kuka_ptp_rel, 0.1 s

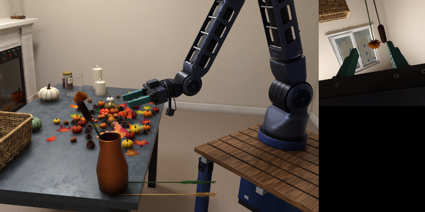R joints -67 18 2 137 -3 -52 2, 372 557 319, 30 93 -22, -95 31 1, 60. Camera -481 1147 676, 72 -61 -34, -63 -77 5

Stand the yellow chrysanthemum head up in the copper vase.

; hold
